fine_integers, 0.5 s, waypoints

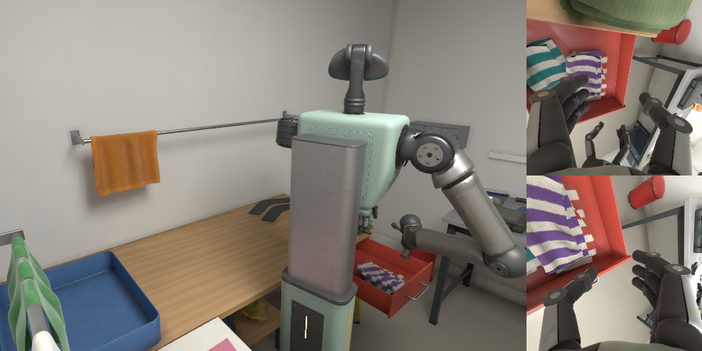R 426 -166 849, 65 1 -76, 72 -33 61, 51, tips 0 -34 145, 23 35 147, 0 35 147, -23 35 147. L 420 25 919, 48 -11 -87, 86 -16 49, 75, tips 0 47 145, 23 -45 146, 0 -45 147, -23 -45 147. Base. Camera -907 -389 1550, 76 58 -30, 61 -79 1
42619,-16648,84860,21452,15256,7941,5125,0,-3433,14465,2303,3460,14690,0,3462,14663,-2303,3464,14677,42007,2496,91904,20871,17159,4255,7470,0,4717,14482,2303,-4530,14648,0,-4523,14662,-2303,-4525,14672,0,0,0

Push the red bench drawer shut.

42608,-18553,84495,20834,14722,10683,3624,0,-2220,14231,2303,2715,14563,0,2791,14536,-2303,2794,14550,42603,3119,95284,20178,16475,5276,7692,0,4811,14479,2303,-4618,14648,0,-4591,14662,-2303,-4645,14673,-2,-1,1
